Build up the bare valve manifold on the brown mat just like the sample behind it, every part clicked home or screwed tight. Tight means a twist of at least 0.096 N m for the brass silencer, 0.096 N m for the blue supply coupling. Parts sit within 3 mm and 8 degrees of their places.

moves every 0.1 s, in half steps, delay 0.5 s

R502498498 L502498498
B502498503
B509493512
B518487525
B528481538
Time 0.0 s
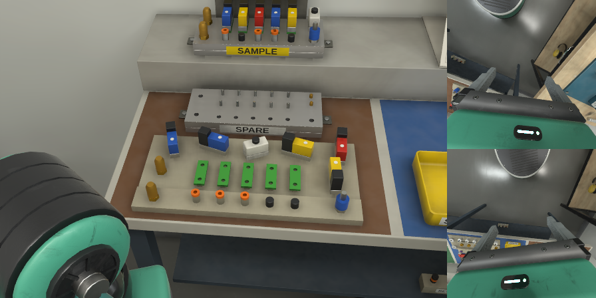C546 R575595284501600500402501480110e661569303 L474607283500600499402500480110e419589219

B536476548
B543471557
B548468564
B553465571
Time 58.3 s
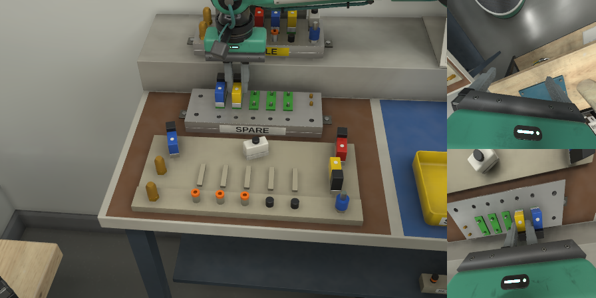C546 R501649433502600500401502512017e591581414 L440607282501600499434500425110e435589197

R501498499
hold
R503490500
R503478500
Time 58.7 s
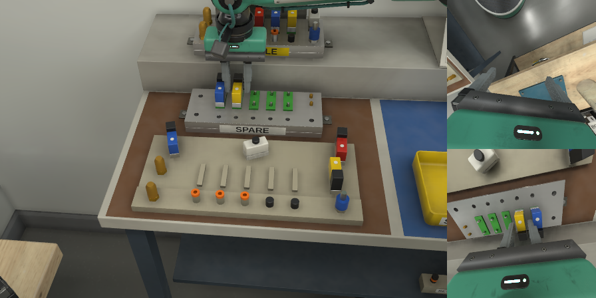C546 R501649433502600500401502511032e591581414 L441606282500600499434500425110e435589197

R503464497
R504458496500502500506
R511466491
R523480483
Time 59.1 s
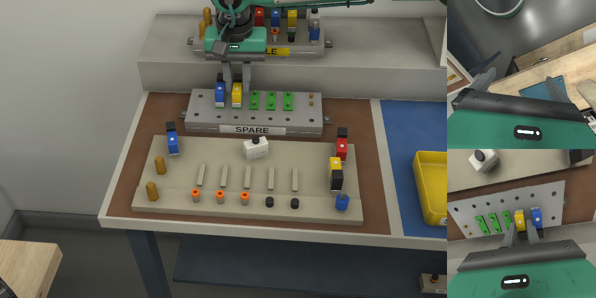C546 R501649433502600500401502511023e591581414 L440607282500600499434500425110e435589197

R545492467
R562496454500502500500e559494509
R576498444e573492508
R581498438500502500500
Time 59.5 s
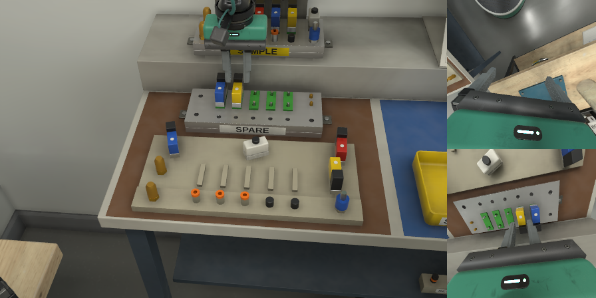C546 R501641433501600500401501512029e592578415 L441607282500600499434500425110e435589197

R584500435500504500500
R584500435
R587504435499502499500
R587508435499504499500
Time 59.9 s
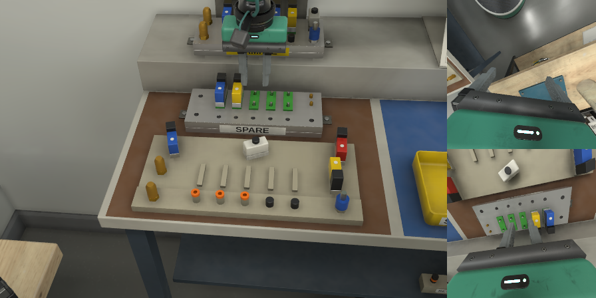C546 R511640425501600500401501512029e602577416 L441606282500600499434500425110e435589197

R580520440
R569534446499502499500
R550534461
R532526475
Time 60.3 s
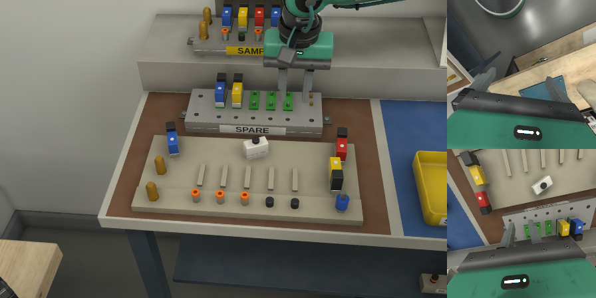C546 R529640412501600501401500514029e619576417 L441607282500600499434500425110e435588197

R516512488
hold
R501498499
hold
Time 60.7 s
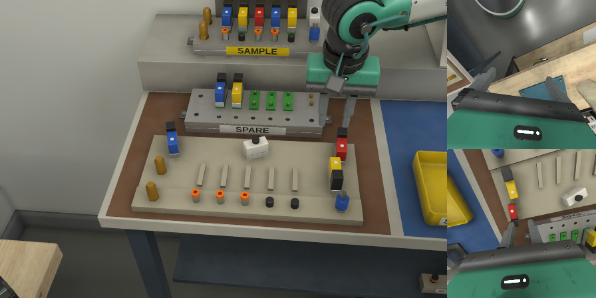C546 R544645400501600501401501516029e634578415 L441606282500600499434500425110e435588197

R501500499
R501510499500502500500e493498502
R501522499
R501528499
R501530499
R501522499
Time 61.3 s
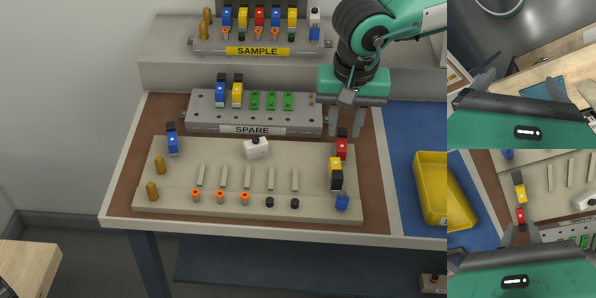C546 R547647398501600500401501516029e637579414 L441607282500600499434500425110e435588197

R501514499
hold
hold
R501498499500500503471
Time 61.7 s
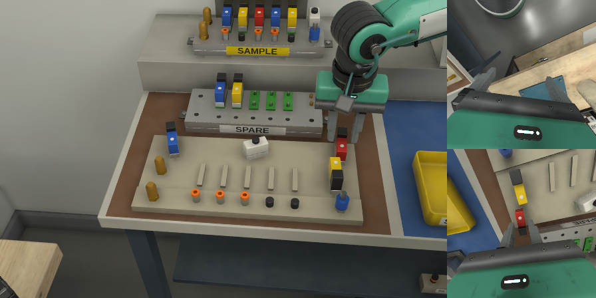C546 R547652398502600500401501517029e637580414 L441607282500600499434500425110e435589197

hold
R501498499500500500500
hold
R501496499
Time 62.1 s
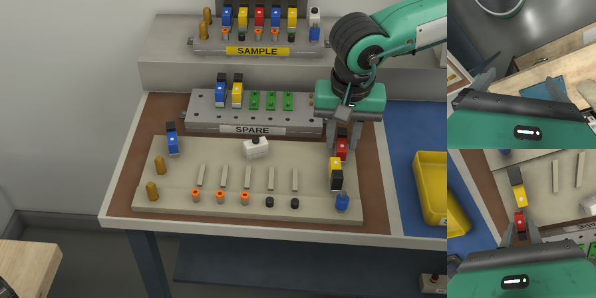C546 R547655398502600500401501517029e636581414 L441607282500600499434500425110e435589197

R500482500
R496464504
R483448517
R465444531500498500500
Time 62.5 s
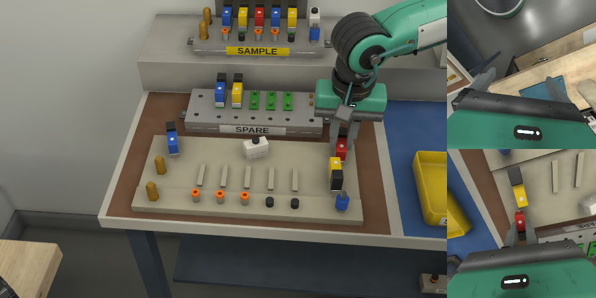C546 R547655398501600500401501517017e637581414 L441607282500600499434500425110e435589197

R445458547
R433482561500498500500e431492511
R429494565500496500500
R428496567501496501500
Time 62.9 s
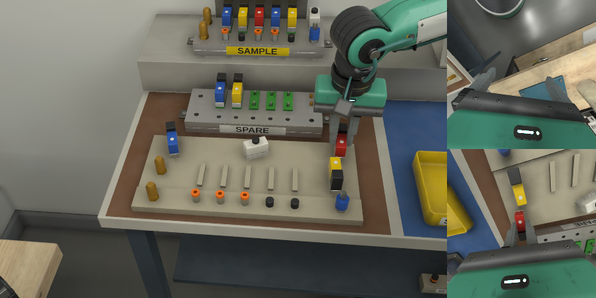C546 R547652398501600500401501517017e637580414 L441607282500600499434500425110e435589197

R426498566501496501500
R428498567
R433498561501498501500
R441500555501496501500
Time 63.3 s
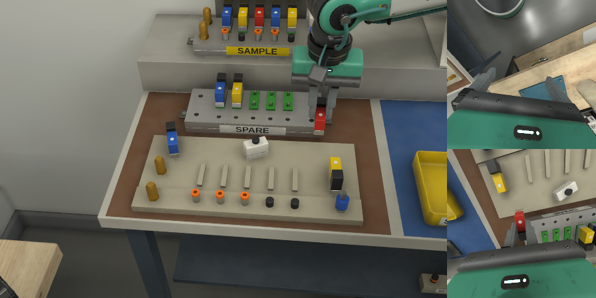C546 R536644408501600499401501516017e627577416 L441607282500600499434500425110e435589197

R457502540
R475502523
R491502510
hold
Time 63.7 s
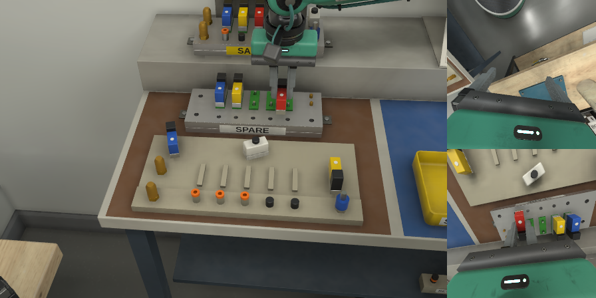C546 R520644423501600499401502513017e612578417 L441607282500600499434500425110e435589197

R503498500501500501500
hold
R501500499
R503504500
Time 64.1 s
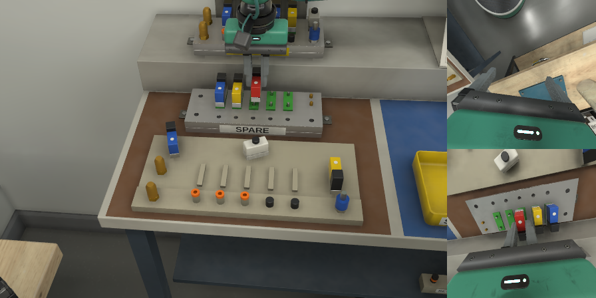C546 R510644432501600499401501511017e601579416 L440607282500600499434500425110e435589197

R503510500
R503514500
R501514499
R500512500
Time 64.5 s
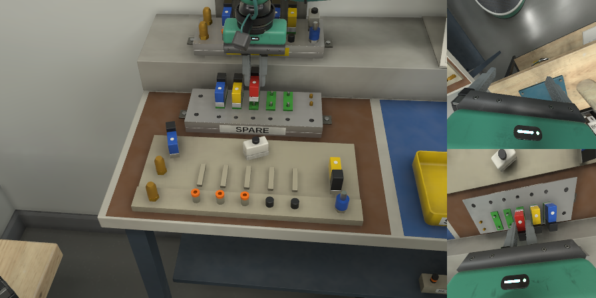C546 R509644432501600500401501511017e601579416 L441607282500600499434500425110e435589197

R501514499
R503520500
R503524500
hold
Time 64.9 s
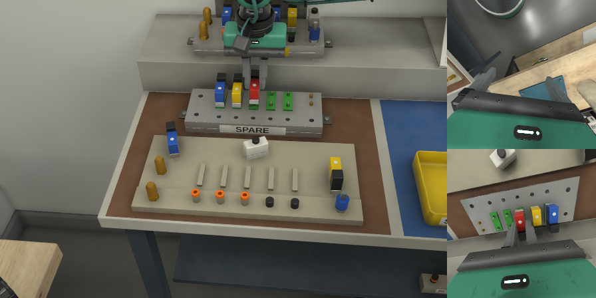C546 R510647432501600500401501511017e601580416 L441607282500600499434500425110e435589197

hold
R503506500
R503498500
R503496500
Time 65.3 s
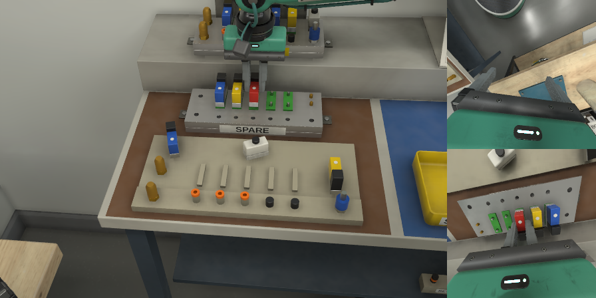C546 R509648432500600500401500511017e600581416 L441607282500600500434500425110e435589197

hold
hold
hold
R501496499500500500515
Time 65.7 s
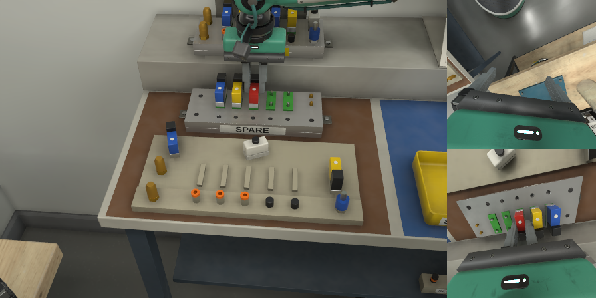C546 R509649432501600500401501511017e600581416 L441607282500600499434500425110e435589197

R501496499501500499506e490492499
hold
R503496500500500500500
hold
hold
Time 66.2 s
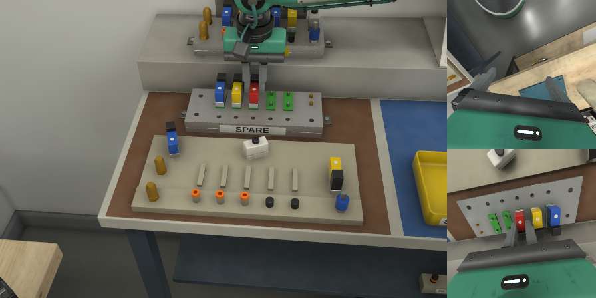C546 R509649432501600500401501511017e601581416 L441607282500600499434500425110e435589197

R501496499
R501490499
R501478499
R501466499
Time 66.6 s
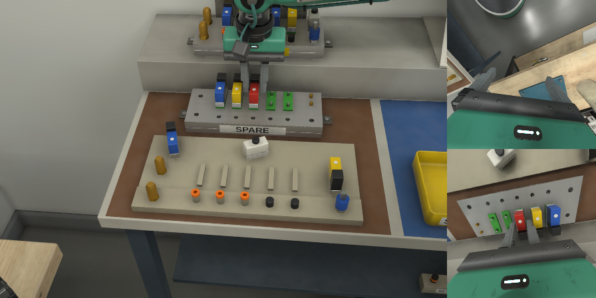C546 R510649432501600500401501511023e600580416 L441607282500600499434500425110e435589197

R500458497500500500506
R492468491500498500500
R479482484500496500500
R457494470500492500500
R435498456500488500500
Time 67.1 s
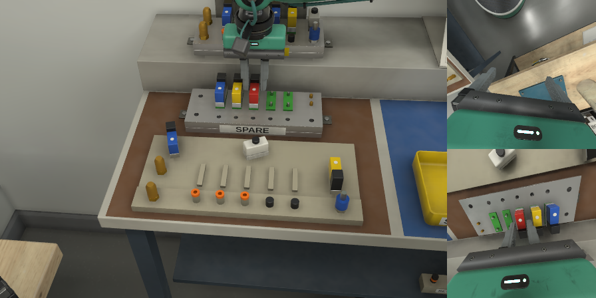C546 R509646432501600500401501511023e600579416 L441607282500600499434500425110e435589197

R421500444500484500500
R416498441500484500500
R414500440500484500500
R416504442501484501500
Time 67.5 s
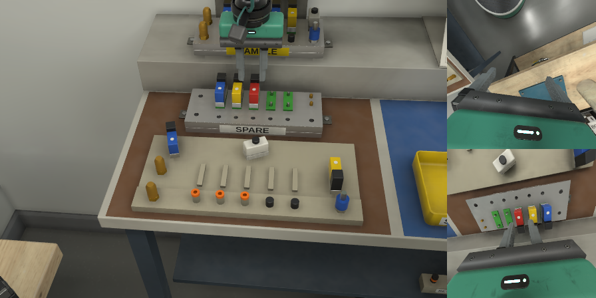C546 R507640431501600500400501510029e599577416 L441607282500600499434500425110e435589197

R420520445501484501500
R429532451499486501500
R448534465499490501500
R470522479
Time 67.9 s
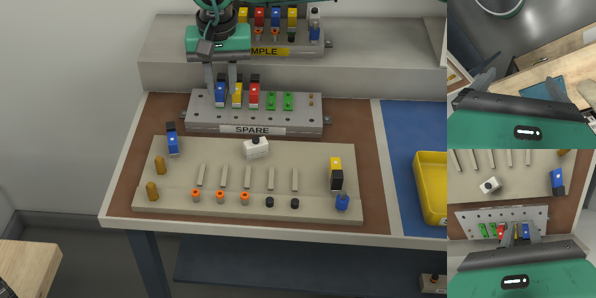C546 R491640420501600500400501499029e583577412 L440607282500600499434500425110e435589197

R490512491501498501500
hold
hold
R503498500
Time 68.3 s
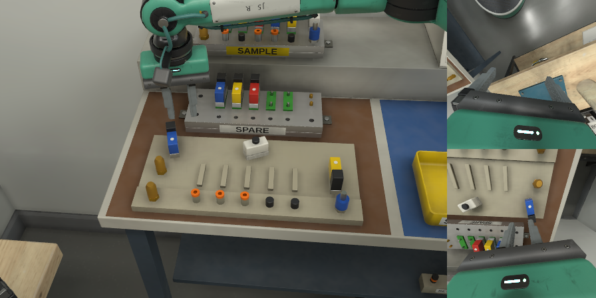C546 R473645409502600500401502488029e566580405 L440607282500600499434500425110e435589197

hold
hold
hold
R504498501
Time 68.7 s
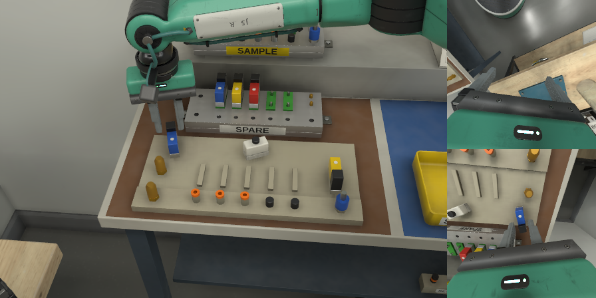C546 R469648406501600500401501486029e561582402 L441607282500600500434500425110e435589197

hold
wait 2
R503508500
R504520498
R504528498
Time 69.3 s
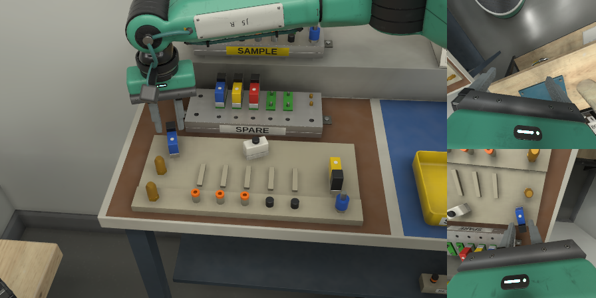C546 R469648406501600500401501486029e561582402 L440607282500600500434500425110e435589197

R503528500
R503522500
R503514500
hold
hold
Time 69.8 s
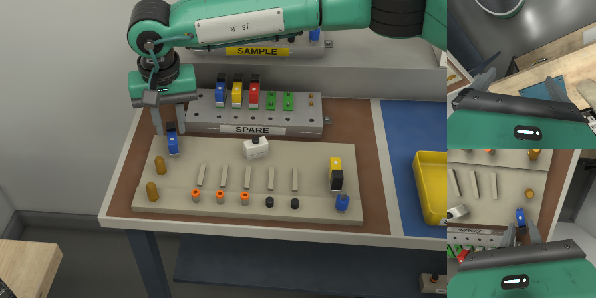C546 R469651406501600500401501486029e561583402 L440607282500600500434500425110e435589197

R503498500500500500471
hold
hold
hold
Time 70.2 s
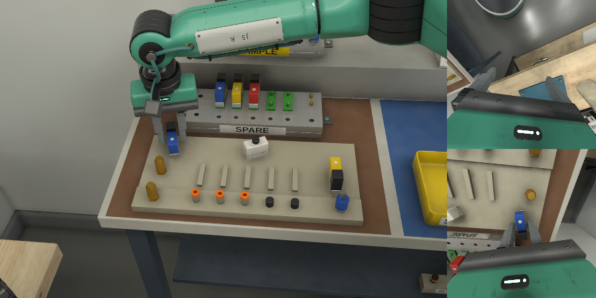C546 R469656406501600500401501486029e561586401 L440607282500600500434500425110e435589197

R504494501
R507482501
R510462504
R523436510500502500500
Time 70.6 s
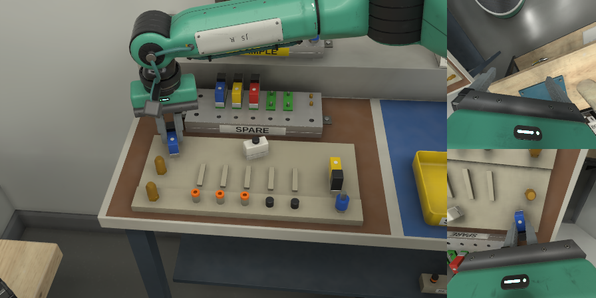C546 R469656406501600500401501486017e561586401 L440607282500600500434500425110e435589197

R542418519500506500500
R561418530499510501500
R575436536499512501500
R582464540499512499500
R583486542499510499500e573488527
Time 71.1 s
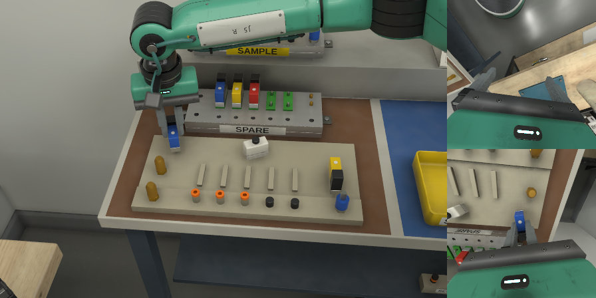C546 R470650407501600500401501486017e562584402 L440607282501600499434500425110e435589197

R581498542500512500500
R581498542500512500500
R582496540500512500500
R582498540500512500500
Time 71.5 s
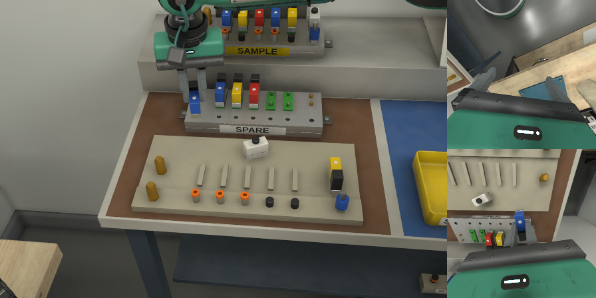C546 R483635413500600500400500493017e575576409 L441607282500600500434500425110e435589197

R576498538500512500500
R567502533499510499500
R550518522500506497500
R531536514501504499500
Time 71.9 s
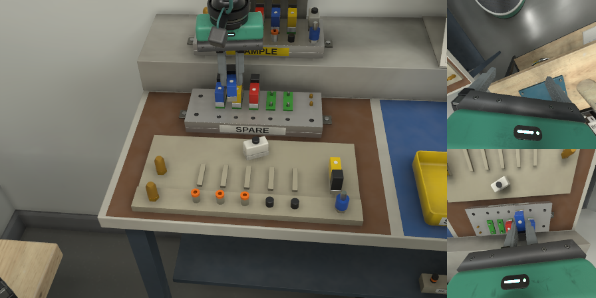C546 R500635423500600500400500502017e591575415 L440607282500600500434500425110e435589197

R513542506
R504538501
R501522499
hold
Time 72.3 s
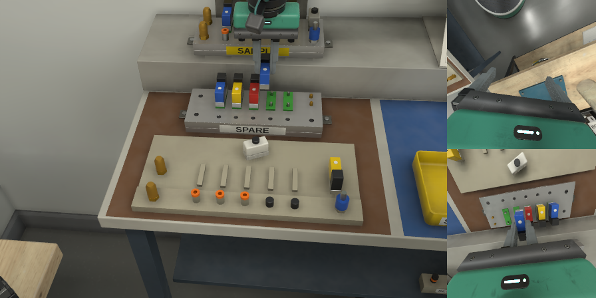C546 R516636430501600500400501510017e607575417 L441607282500600499434500425110e435589197

hold
hold
hold
hold
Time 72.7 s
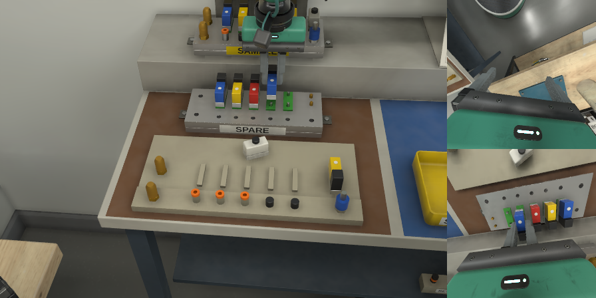C546 R518644432501600500401501511017e609578417 L441607282500600499434500425110e435589197

hold
R500496497
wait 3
R501504499
R501512499
R503514497
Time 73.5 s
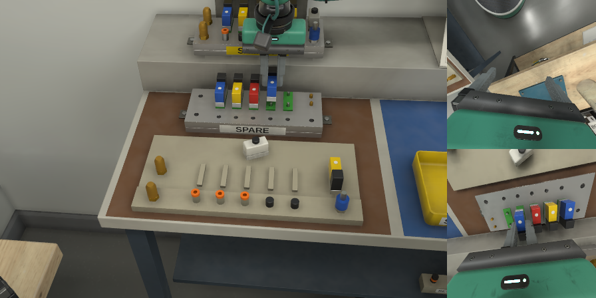C546 R518644432501600500401501511017e609579417 L441607282500600499434500425110e435589197

R501514499
R501514499499502501500
R501514499
R501518499500500500500
R501522499
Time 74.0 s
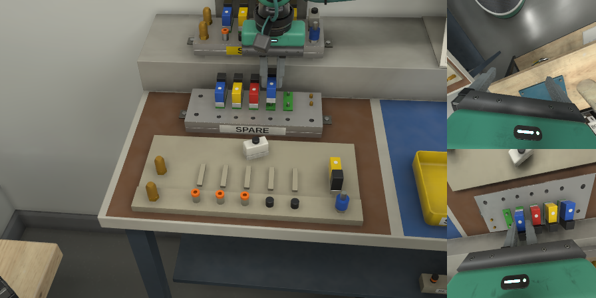C546 R518646431501600500401501511017e609579417 L441607282500600499434500425110e435589197

R501522499
hold
hold
R501506499
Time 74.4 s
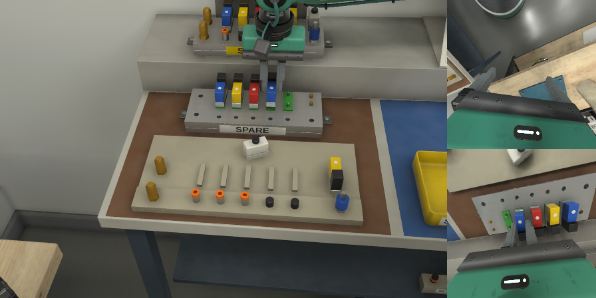C546 R518648431500600500401500511017e609580417 L441606282500600500434500425110e435589197

R503496500
hold
R503494500
hold
hold
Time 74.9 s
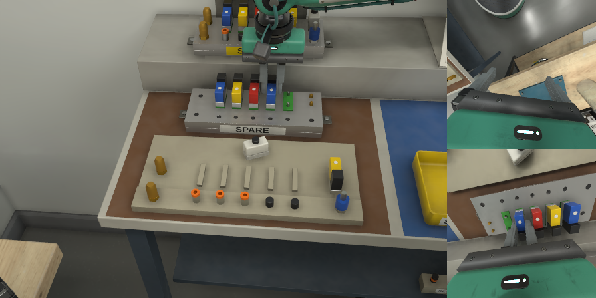C546 R518649431501600500401501511017e609581417 L441607282500600500434500425110e435589197

R501496499500500500514
R501496499500500500506
hold
hold
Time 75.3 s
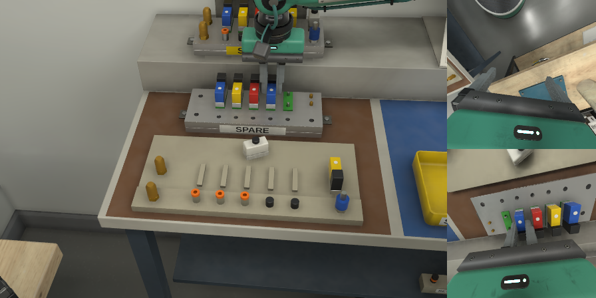C546 R518649431501600500401501511017e609581417 L440607282500600499434500425110e435589197

R501496499
R501482499
R501466499
R503462497500502500500
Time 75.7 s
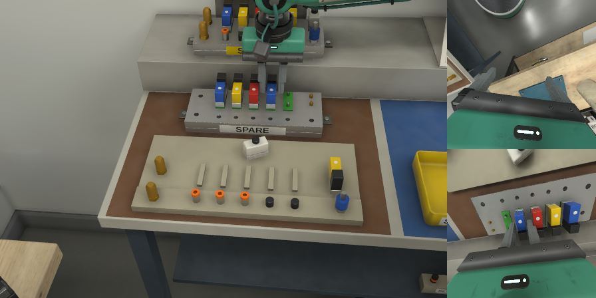C546 R518649431501600500401501511023e609581417 L441606282500600499434500425110e435589197

R507466493500510500506
R510478482500530500500
R515492468500552500500
R523500453500576500500
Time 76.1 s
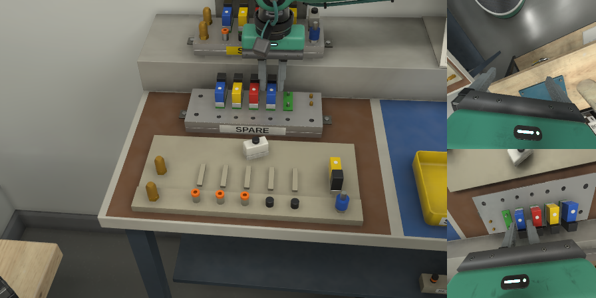C546 R518646431501600500401501511023e609580417 L441607282500600499434500425110e435589197

R528500444500596500500
R530498439499606499500e527498500
R530498439497608500500e524494500
R530498439500608500500
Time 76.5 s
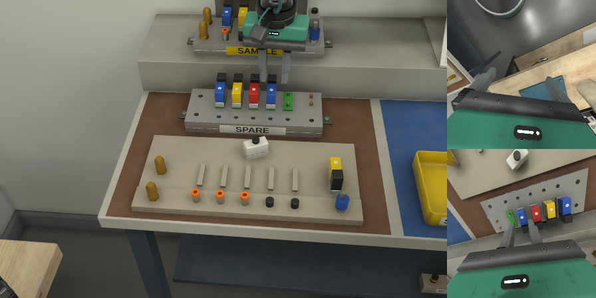C546 R519641429501600500404501527029e611578417 L441607282500600499434500425110e435589197

R529498437500608500500
R529498437499610499500
R530500439499610499500
R530500439500608500500
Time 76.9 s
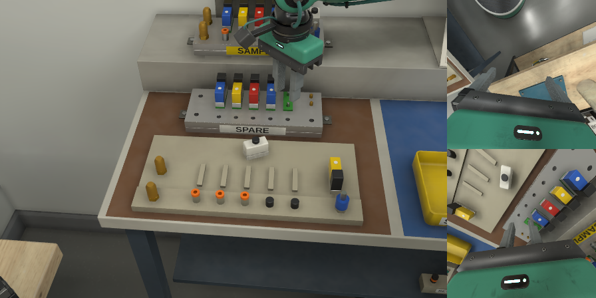C546 R525641417501600500444501583029e616578417 L441607282500600499434500425110e435589197

R530498439499610501500e515500498
R529498437497610500500
R530500439499608499500
R529510443499600499500
